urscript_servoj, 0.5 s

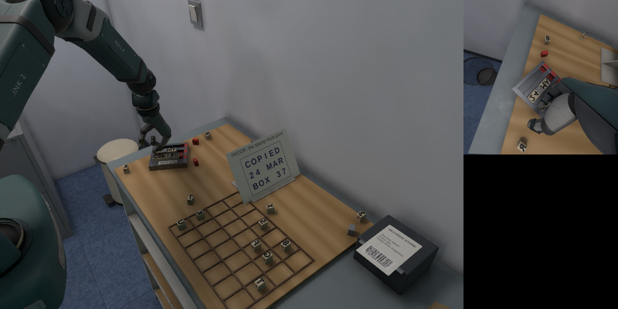R joints -42 53 87 37 70, 454 409 76, -50 31 -81, 73 -35 -59, 17, tips 15 24 125, 16 69 126, 6 43 74. Torso joints 716. Base. Camera 207 -482 655, 43 69 -58, 82 -57 -6
servoj([-0.7391, 0.9204, 1.5153, 0.6526, 1.2251])
rq_move(211)
set_thumb([0.015, 0.024, 0.125])
set_index([0.016, 0.069, 0.126])
set_middle([0.006, 0.043, 0.074])
set_torso([0.716])
set_base([0.000, 0.000, 0.0000])

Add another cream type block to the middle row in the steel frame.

servoj([-0.8406, 0.9930, 1.3726, 1.0886, 2.2710])
rq_move(210)
set_thumb([0.015, 0.025, 0.125])
set_index([0.016, 0.069, 0.125])
set_base([0.000, 0.000, -0.0003])
